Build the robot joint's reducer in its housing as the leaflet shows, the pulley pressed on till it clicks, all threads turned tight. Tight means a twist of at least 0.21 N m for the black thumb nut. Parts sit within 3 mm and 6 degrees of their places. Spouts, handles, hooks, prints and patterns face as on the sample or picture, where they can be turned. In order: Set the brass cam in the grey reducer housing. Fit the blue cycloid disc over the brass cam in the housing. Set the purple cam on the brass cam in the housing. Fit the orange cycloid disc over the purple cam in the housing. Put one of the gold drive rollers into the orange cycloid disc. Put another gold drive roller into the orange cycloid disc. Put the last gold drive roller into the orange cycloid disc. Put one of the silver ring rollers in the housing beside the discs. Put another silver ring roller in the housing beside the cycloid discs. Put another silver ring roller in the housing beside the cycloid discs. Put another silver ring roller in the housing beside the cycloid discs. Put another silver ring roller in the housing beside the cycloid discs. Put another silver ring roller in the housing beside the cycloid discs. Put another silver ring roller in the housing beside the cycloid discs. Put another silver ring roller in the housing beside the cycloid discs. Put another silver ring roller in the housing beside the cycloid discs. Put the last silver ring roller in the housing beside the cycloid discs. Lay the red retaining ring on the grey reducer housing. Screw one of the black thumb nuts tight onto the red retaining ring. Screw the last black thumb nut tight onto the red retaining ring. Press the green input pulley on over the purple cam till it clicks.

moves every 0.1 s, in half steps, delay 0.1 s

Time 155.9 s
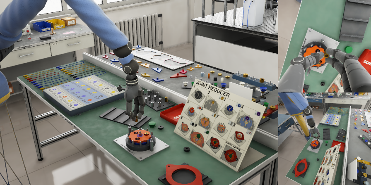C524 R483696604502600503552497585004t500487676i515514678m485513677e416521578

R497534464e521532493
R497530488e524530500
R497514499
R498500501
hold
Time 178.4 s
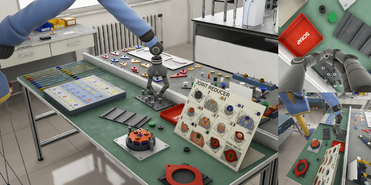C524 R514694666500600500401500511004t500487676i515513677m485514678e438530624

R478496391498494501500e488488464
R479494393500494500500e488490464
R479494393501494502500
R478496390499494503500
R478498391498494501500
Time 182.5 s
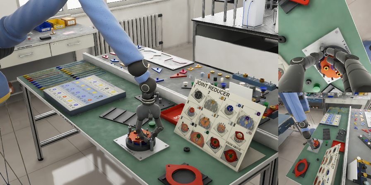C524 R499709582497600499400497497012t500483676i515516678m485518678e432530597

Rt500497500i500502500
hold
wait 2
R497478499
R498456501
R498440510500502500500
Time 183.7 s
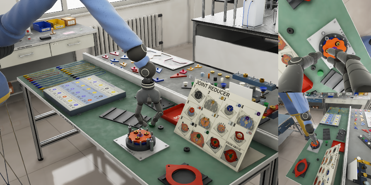C524 R500695599497600499400497505015t500480677i515518678m485518678e427521602

R505498605500512500500e519514529
R505496605501510497500e519516529
R505496605501510497500e519518524
R504496608502512499500e523524523
R505496605502512499500
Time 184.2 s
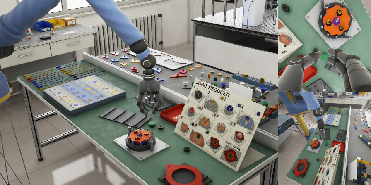C524 R502695629498600499401498516015t500480677i515518678m485518678e430522609

R504498603502512499500
R505498605502512499500
R505498605501510497500
R506496602501510497500e527530541
R505496605502512499500
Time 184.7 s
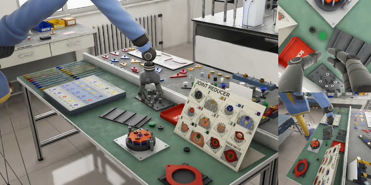C524 R505695657499600499403500526015t500480677i515518678m485518678e435527618

R503496606502512499500
R505498605501512497500
R504508594499510498500
R503518586502510499500e530546552
R501536563502508499500
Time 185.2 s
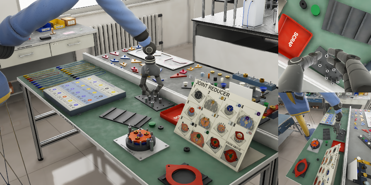C524 R506698684500600499407500536015t500480677i515518678m485518678e441535630

R501548541
R497548519
R498536505
R497518499
hold
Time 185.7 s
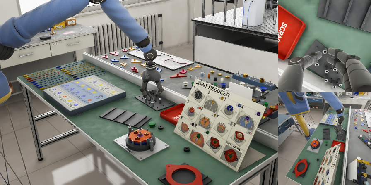C524 R507709690500600499407500538015t500480677i515518678m485518678e446544635

hold
hold
hold
hold
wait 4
R495496498
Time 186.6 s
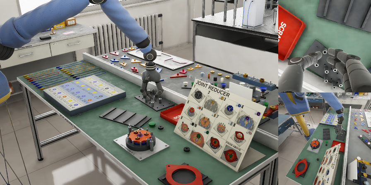C524 R507709690500600500407500538015t500480677i515518678m485518678e446544634

hold
hold
hold
R501508497
R503522497
R500530496
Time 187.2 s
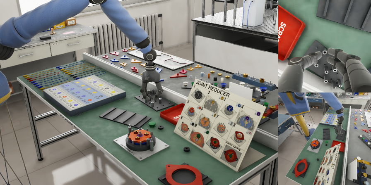C524 R507710690500600500407500538015t500480677i515518678m485518678e446545634

R499526498t500504500i500497500m500496500
R499516498t500505500i500496500m500495500
R497504499t500505500i500496500
Rt500501500i500501500m500499500
Rt500502499i500499500m500498499
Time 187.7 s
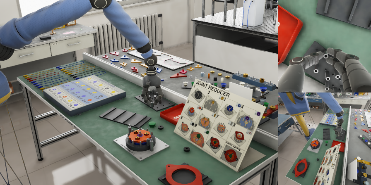C524 R507716690500600500407500538008t500485677i515515678m485515678e448549635

hold
Rt500503499i500498499
hold
Ri500499500
Rt500501500m500498500
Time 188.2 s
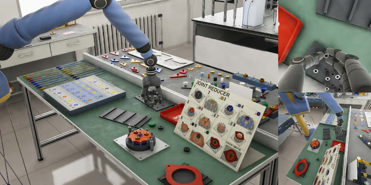C524 R507716690500600500407500538005t500487676i515514677m485513677e448549635

hold
hold
Rt500502499i500498499
hold
R497494499
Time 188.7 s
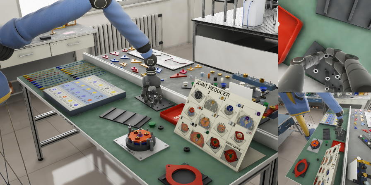C524 R507716690500600500407500538004t500487676i515514677m485513678e448549635

R497486499i500499500
R497474499m500498499
R497456499
R498440496e487470501
R496424486e482460493
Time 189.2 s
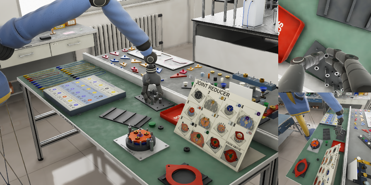C524 R507710690500600500407500538004t500487676i515514678m485513678e446543633

R495420469501502502500e478456479
R496434441e479464463
R495458415
R496480401498502501500
R494492398499502503500
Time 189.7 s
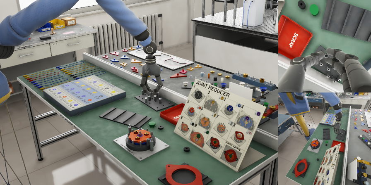C524 R507694675500600501408500539004t500487676i515514678m485513678e438531621

R494496398
R495496395500502500500e488492462
R494496393
R493494396498502501500
R493496396
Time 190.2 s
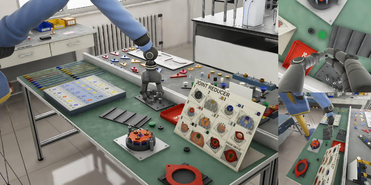C524 R506694650499600501408499540004t500487676i515514678m485513678e434527611

R495498395499502503500
R493496396
R495494395500502500500e492500473
R495494395e493502475
R493496396498502501500e497508473
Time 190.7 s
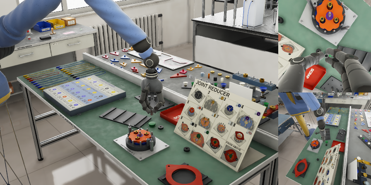C524 R505694618498600501409497542004t500487676i515514678m485513678e428524599

R493498396e499512472
R496502401500502500500e501516473
R494514413e509526476
R494528431e515534480
R497534458e523540488
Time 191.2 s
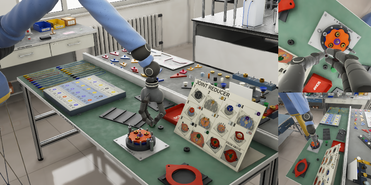C524 R504697593497600501410497543004t500487676i515514678m485513678e427526592

R498532481m500499500e524538494
R497518497e519530498
R496504502e512520501
Re510514502
hold
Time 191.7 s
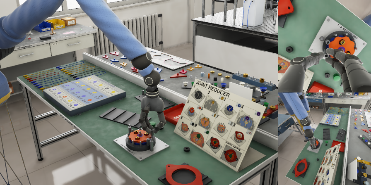C524 R504703589497600501410497543004t500487676i515514678m485513678e429529591

hold
hold
R500498500
hold
R498498501
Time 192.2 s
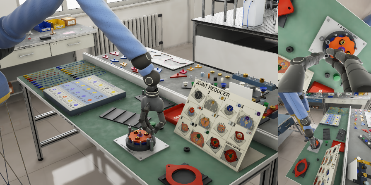C524 R504703589497600501410497543004t500487676i515514678m485513678e429529591

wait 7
R497496499
hold
R497494499
hold
R497496499
hold
Rm500498499
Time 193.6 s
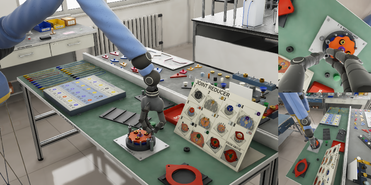C524 R504703589497600501410497543004t500487676i515514678m485513678e429529591

R499500498503500503500
R499504498504500505500
R499506498503500503500
R497508499
R497510499
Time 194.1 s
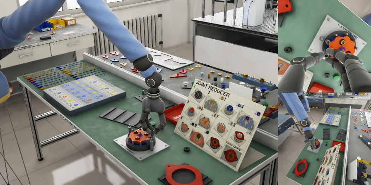C524 R504704589495600503410494543004t500487676i515514678m485513678e430531590

R498512501
R498514501
R497514499
hold
R497500499
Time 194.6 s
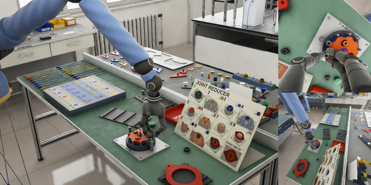C524 R504709589495600503410494543004t500487676i515514678m485513678e432535590

hold
hold
Rt500501500m500499500
Ri500499500
R498494501t500499500i500501500m500501500
Rt500498500i500503500m500502500
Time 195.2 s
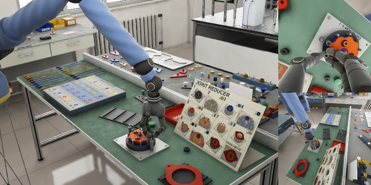C524 R504709589495600503410494543005t500486676i515514678m485513678e432535590

R497496499t500496500i500504500m500504500
hold
Rt500497500m500503500
Rt500498500m500502500
Rt500498500
Rm500501500
hold
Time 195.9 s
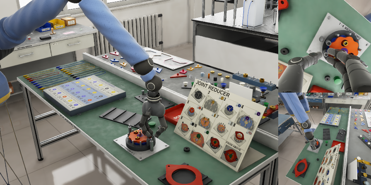C524 R504709589495600503410494543015t500481676i515518678m485518678e432535590

Ri500501500
hold
R497494499
R497476499
R499456503
R499442513
R500440530
R505456561
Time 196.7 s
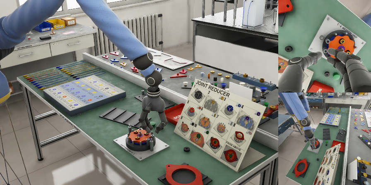C524 R505699591495600503410494543015t500481676i515519678m485518678e427527591

R510478592499500498500
R514492605
R513496608
R512498606499500498500e529522542
R510498607
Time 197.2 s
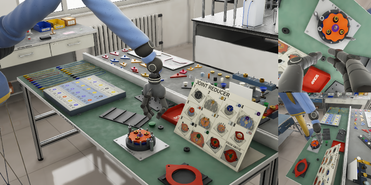C524 R508695616496600502410496543015t500480676i515519678m485518678e431527600

R510496607499498498500
R510496607
R512496606
R512496606501500497500
R513498608e529532551
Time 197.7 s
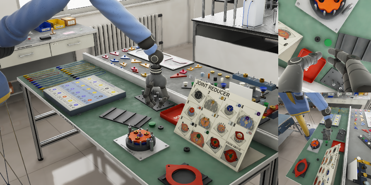C524 R512695646497600501410497542015t500480676i515519678m485518678e437532611

R510498607499500498500
R511496609
R511494609501498497500
R511496604501498497500
R509498605e522534575
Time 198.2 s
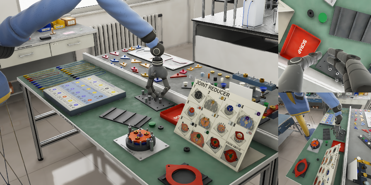C524 R516695676499600500409499542015t500480676i515519678m485518678e442538627

R509506601501500497500
R510516592
R507534565501500497500
R503548542
R500548520
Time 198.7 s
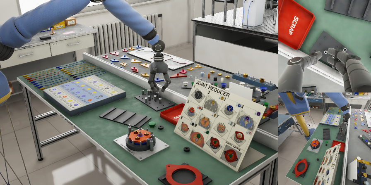C524 R519702699500600499409500542015t500481676i515519678m485518678e447547644

R498538505
R497518499
R497502497
hold
hold
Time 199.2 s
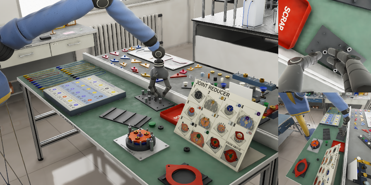C524 R519709701500600500409500542015t500481676i515519678m485518678e448551645

hold
hold
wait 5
R497494497
hold
hold
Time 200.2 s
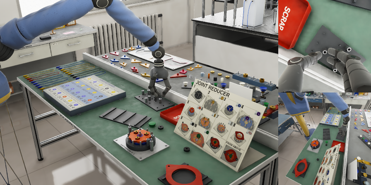C524 R519709701500600500409500542015t500481676i515519678m485518678e448550644

hold
R499510498
R501522497
R501528497
R499526498t500503500i500496500m500496500
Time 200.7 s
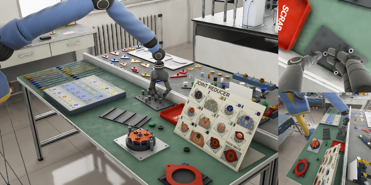C524 R520713701500600500409500542015t500481676i515519678m485518678e450554646

R497516499t500504500i500495500m500495500
R497506497t500504500m500495500
Rt500501500i500499500m500499500
Rt500502499i500498499m500498499
Rt500502499
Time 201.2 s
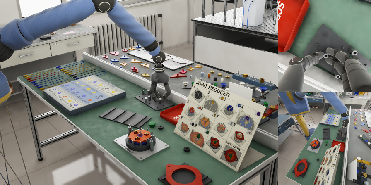C524 R520716701500600500409500542007t500484676i515514678m485514678e450556646

hold
hold
hold
hold
hold
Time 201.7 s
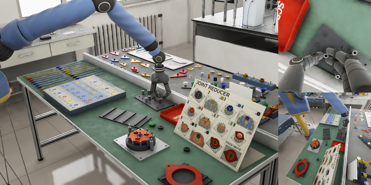C524 R520716701500600500409500542005t500485676i515514677m485513677e450556646

R497486499
R497472499500498500500
R497454499
R496438495500494500500e489472505
R494424485500486500500e484458498
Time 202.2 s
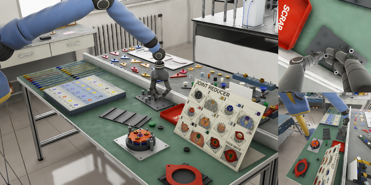C524 R520710701500600500409500541005t500485676i515514677m485513677e449552645

R493418468498480501500e479450487
R489434439499478503500e481456471
R485458417501476502500
R483480402501476502500
R483492396498476501500
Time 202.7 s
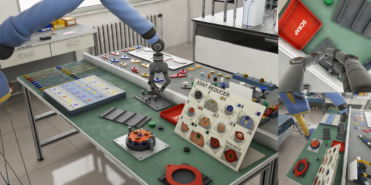C524 R517694683500600501402499519005t500485676i515514677m485513677e442535632

R482496394498476501500
R482496394498476501500e488484468
R481494397498478501500e490484476
R481494397498478501500e489486474
R483496396499476503500e491492475
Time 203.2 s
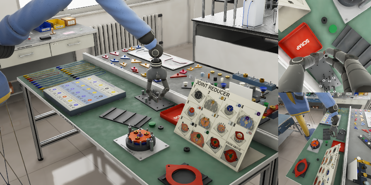C524 R512694655499600500400499497005t500485676i515514677m485513677e436527621

R482498394499476503500e492494477
R483496396498476501500e493494479
R481496397498476501500e494496481
R480496395498476501500e496498482
R481496397498478501500e497500484
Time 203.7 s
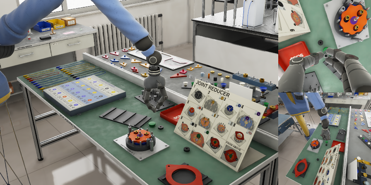C524 R508694626498600499403498474005t500485676i515514677m485513677e431522615

R482498399498478501500e500504485
R483502402498478501500e504510483
R485514412498482501500e511522484
R486526429500486500500e518532486
R490534458500492500500e524538490
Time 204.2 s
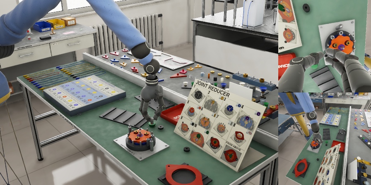C524 R504698602497600498410497457005t500485676i515514677m485513677e431523610

R496532482e525538493
R496518495
R496502500
hold
R497496499
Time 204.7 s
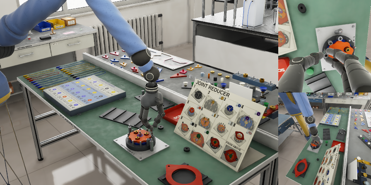C524 R504703599497600498410497456005t500485676i515514677m485513677e433526609

hold
hold
R500498500
R500498500
hold
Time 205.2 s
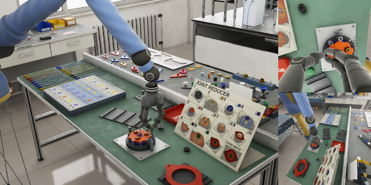C524 R504703599497600498410497456005t500485676i515514677m485513677e433526610

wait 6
R496496500
hold
hold
hold
R497498499501500502500
R497500497
